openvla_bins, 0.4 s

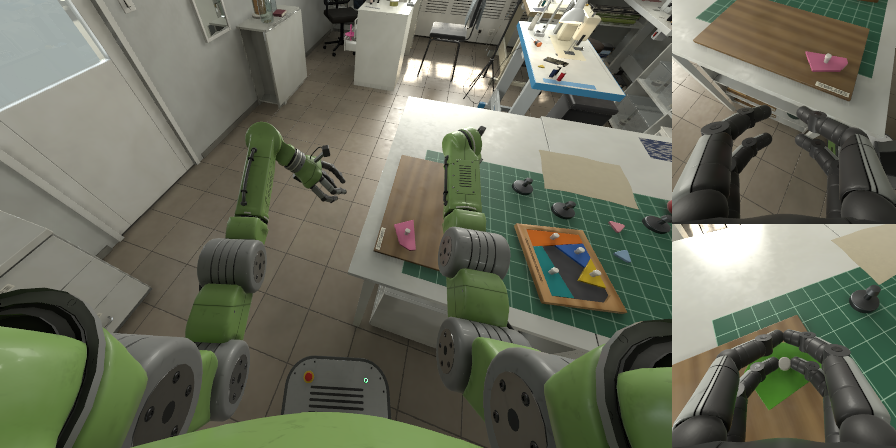R 442 -212 817, 50 -6 86, 73 56 -39, 0, tips 18 -7 146, 18 6 146, -18 14 146, -18 -13 147. L 6 -108 727, 70 36 61, 7 82 -57, 27, tips 18 21 146, 18 -22 147, -18 -22 146, -18 22 146. Base. Camera 656, 0 -57 -82

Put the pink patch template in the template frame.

113 128 116 128 96 82 0 128 128 128 128 128 128 128 128 128 128 128 128 191 150 112 128 144 151 56 128 128 128 128 128 128 128 128 128 128 128 128 128 128 128
